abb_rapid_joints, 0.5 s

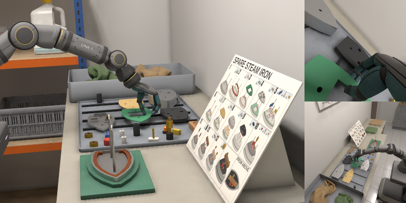R joints -18 50 -7 67 -13 29 30, 666 130 34, 0 0 -100, 100 -8 0, 16, tips 12 24 104, 17 52 105, 3 53 105. Torso joints 464. Base. Camera 454 -1470 467, 14 96 -24, 99 -15 -4
MoveAbsJ [-18.0,49.8,-6.9,66.6,-13.3,29.2,29.5], vmax, fine, tool0;
g_MoveTo 16.2;
Set_thumb [11.9,23.6,104.0];
Set_index [16.7,52.3,105.5];
Set_middle [2.9,52.5,104.7];
Set_torso [464.1];
Set_base [0.0,0.0,0.0];

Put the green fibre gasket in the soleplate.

MoveAbsJ [-5.7,35.4,-1.3,77.1,-9.2,31.1,15.7], vmax, fine, tool0;
g_MoveTo 1.2;
Set_thumb [14.7,46.9,95.3];
Set_index [16.6,36.2,99.5];
Set_middle [3.4,45.6,101.7];
Set_base [0.1,0.0,0.0];
